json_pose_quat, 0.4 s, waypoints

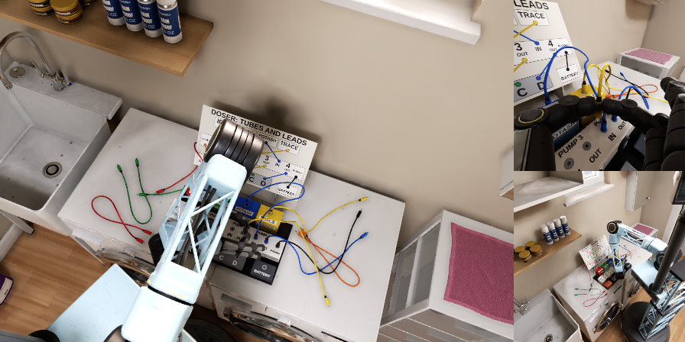R 538 117 169, 87 -47 -18, -47 -88 2, 3, tips 0 -15 159, 30 95 176, 0 12 161, -30 101 174. Base. Camera 169 -161 1401, 39 28 -88, 64 -76 5
{"arm": {"position": [0.538, 0.117, 0.169], "rotation": [0.162, 0.745, -0.182, 0.621], "gripper": 0.003, "thumb": [0.000, -0.015, 0.159], "index": [0.030, 0.095, 0.176], "middle": [0.000, 0.012, 0.161], "ring": [-0.030, 0.101, 0.174]}, "base": [0.000, 0.000, 0.000]}

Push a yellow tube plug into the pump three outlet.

{"arm": {"position": [0.538, 0.137, 0.116], "rotation": [0.151, 0.701, -0.149, 0.681], "gripper": 0.000, "thumb": [0.000, 0.001, 0.148], "index": [0.030, 0.096, 0.176], "middle": [0.000, -0.013, 0.144], "ring": [-0.030, 0.108, 0.170]}}
